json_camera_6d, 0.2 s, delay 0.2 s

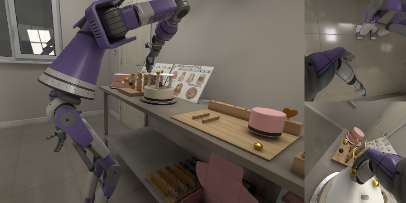R -19 -225 1175, -2 97 24, -41 -23 88, 16, tips 15 30 124, 24 62 125, 6 62 125, -10 43 56. L -629 272 1035, -24 59 -77, -20 -81 -56, 96, tips 15 12 123, 21 -106 124, 4 -106 125, -13 -107 122. Base. Camera 1079, 6 -97 -24
{"right": {"position": [-0.019, -0.225, 1.175], "rotation": [-0.912, 0.086, -0.402, -0.411, -0.229, 0.883], "gripper": 0.016, "thumb": [0.015, 0.030, 0.124], "index": [0.024, 0.062, 0.125], "middle": [0.006, 0.062, 0.125], "ring": [-0.010, 0.043, 0.056]}, "left": {"position": [-0.629, 0.272, 1.035], "rotation": [0.949, -0.016, -0.313, -0.197, -0.808, -0.556], "gripper": 0.096, "thumb": [0.015, 0.012, 0.123], "index": [0.021, -0.106, 0.124], "middle": [0.004, -0.106, 0.125], "ring": [-0.013, -0.107, 0.122]}, "base": [0.000, 0.000, 0.000]}

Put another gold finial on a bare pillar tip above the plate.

{"right": {"position": [-0.019, -0.224, 1.176], "rotation": [-0.998, 0.003, -0.070, -0.069, -0.223, 0.972], "gripper": 0.001, "thumb": [0.016, 0.050, 0.117], "index": [0.022, 0.053, 0.122], "middle": [0.006, 0.053, 0.121], "ring": [-0.010, 0.043, 0.056]}, "left": {"position": [-0.629, 0.272, 1.036], "rotation": [0.949, -0.017, -0.315, -0.199, -0.806, -0.557], "gripper": 0.096, "thumb": [0.015, 0.012, 0.123], "index": [0.021, -0.106, 0.124], "middle": [0.004, -0.106, 0.125], "ring": [-0.013, -0.107, 0.122]}, "base": [0.000, 0.000, 0.000]}
